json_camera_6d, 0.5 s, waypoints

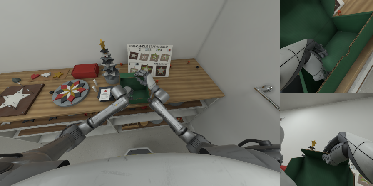R -23 -118 673, -76 -30 57, -7 -84 -53, 1, tips 18 48 132, 24 65 136, 7 66 136, -12 67 134. L -90 35 812, 0 59 81, -29 77 -56, 60, tips 13 -14 134, 25 -90 135, 6 -92 135, -11 -94 131. Base. Head -4 53. Camera 692, 0 -60 -80
{"right": {"position": [-0.023, -0.118, 0.673], "rotation": [-0.646, 0.447, -0.619, -0.070, -0.842, -0.535], "gripper": 0.001, "thumb": [0.018, 0.048, 0.132], "index": [0.024, 0.065, 0.136], "middle": [0.007, 0.066, 0.136], "ring": [-0.012, 0.067, 0.134]}, "left": {"position": [-0.090, 0.035, 0.812], "rotation": [0.956, 0.238, -0.172, -0.294, 0.772, -0.564], "gripper": 0.060, "thumb": [0.013, -0.014, 0.134], "index": [0.025, -0.090, 0.135], "middle": [0.006, -0.092, 0.135], "ring": [-0.011, -0.094, 0.131]}, "base": [0.000, 0.000, 0.000], "head": [-0.076, 0.932]}

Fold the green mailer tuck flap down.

{"right": {"position": [-0.022, -0.129, 0.643], "rotation": [-0.658, 0.296, -0.692, -0.105, -0.947, -0.305], "gripper": 0.017, "thumb": [0.016, 0.036, 0.134], "index": [0.025, 0.073, 0.136], "middle": [0.006, 0.070, 0.136], "ring": [-0.012, 0.072, 0.132]}, "left": {"position": [-0.092, 0.043, 0.819], "rotation": [0.956, 0.238, -0.171, -0.293, 0.768, -0.570], "gripper": 0.066, "thumb": [0.012, -0.010, 0.134], "index": [0.025, -0.093, 0.136], "middle": [0.007, -0.093, 0.136], "ring": [-0.011, -0.094, 0.131]}, "base": [0.000, 0.000, 0.000], "head": [-0.074, 0.931]}
